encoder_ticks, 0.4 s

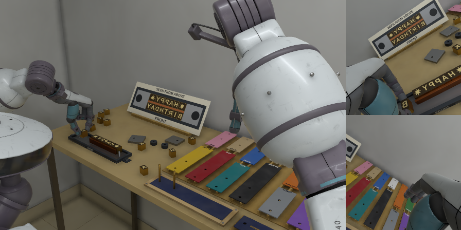R joints 163 62 -61 109 -88 110 -133, 650 -320 287, 0 0 -100, 100 0 0, 119, tips 21 -14 152, 30 130 154, 6 130 155. L joints 147 78 -69 132 79 -91 57, 648 329 57, 3 0 -100, -100 -8 -3, 8, tips 22 -38 152, 24 -77 154, 9 -55 78. Torso joints 79. Base. Camera 25 -616 562, 71 59 -38, 64 -77 1
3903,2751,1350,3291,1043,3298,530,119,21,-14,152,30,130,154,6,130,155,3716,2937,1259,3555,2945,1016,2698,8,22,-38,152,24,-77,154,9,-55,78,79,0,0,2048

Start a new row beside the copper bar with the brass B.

3902,2751,1349,3291,1043,3298,529,119,21,-14,152,30,130,154,6,130,155,3692,2956,1253,3574,2914,1050,2705,0,23,-48,150,25,-67,152,9,-56,78,79,0,0,2048
